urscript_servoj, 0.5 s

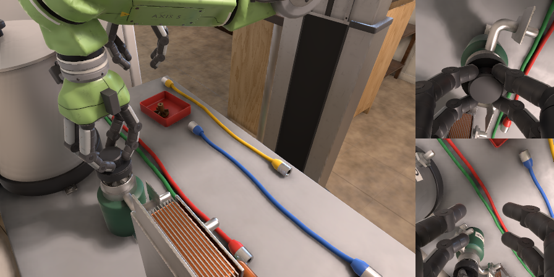R joints -13 -17 84 47 63 -152 -67, 486 -103 1012, 0 0 -100, -81 59 0, 37, tips 18 -26 147, 18 27 147, -18 27 147, -18 -26 146. L joints -18 48 2 49 137 124 163, 640 20 935, -1 1 -100, -99 -15 0, 13, tips 20 15 145, 18 -14 145, -18 -14 146, -18 16 146. Torso joints 778. Base. Camera 776 389 1275, -53 -55 -65, -72 69 1
servoj([-0.2316, -0.2957, 1.4736, 0.8188, 1.1055, -2.6481, -1.1712]) # right
rq_move(180) # right
set_thumb([0.018, -0.026, 0.147]) # right
set_index([0.018, 0.027, 0.147]) # right
set_middle([-0.018, 0.027, 0.147]) # right
set_ring([-0.018, -0.026, 0.146]) # right
servoj([-0.3083, 0.8448, 0.0392, 0.8520, 2.3839, 2.1621, 2.8454]) # left
rq_move(229) # left
set_thumb([0.020, 0.015, 0.145]) # left
set_index([0.018, -0.014, 0.145]) # left
set_middle([-0.018, -0.014, 0.146]) # left
set_ring([-0.018, 0.016, 0.146]) # left
set_torso([0.778])
set_base([0.000, 0.000, 0.0000])

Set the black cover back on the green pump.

servoj([-0.2323, -0.2919, 1.4693, 0.8176, 1.1039, -2.6460, -1.1720]) # right
servoj([-0.3045, 0.8330, 0.0435, 0.8648, 2.3894, 2.1575, 2.8444]) # left
rq_move(255) # left
set_thumb([0.018, 0.007, 0.143]) # left
set_index([0.018, -0.002, 0.141]) # left
set_middle([-0.018, -0.002, 0.141]) # left
set_ring([-0.018, 0.002, 0.141]) # left
